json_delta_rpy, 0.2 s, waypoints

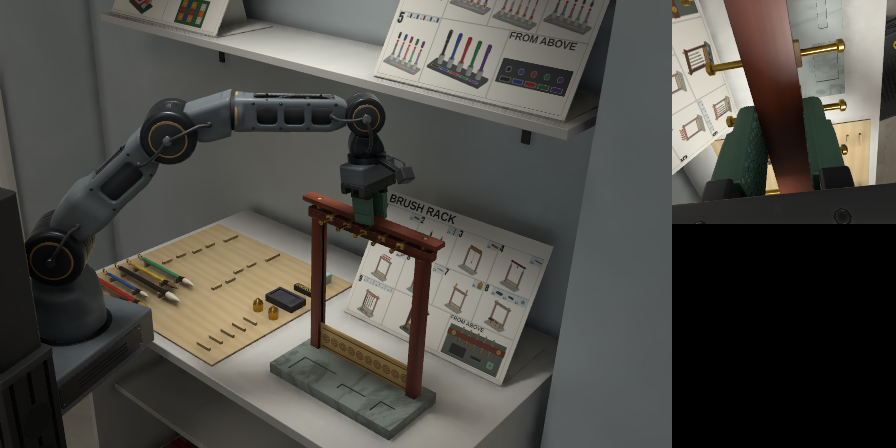R 322 -511 371, -4 -13 -99, -96 28 0, 27. Base. Camera -915 -1003 986, 82 37 -43, 42 -91 2

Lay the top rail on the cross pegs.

{"arm": {"position": {"x": -0.1, "y": 0.0, "z": -5.0}, "grip": 0.00}}
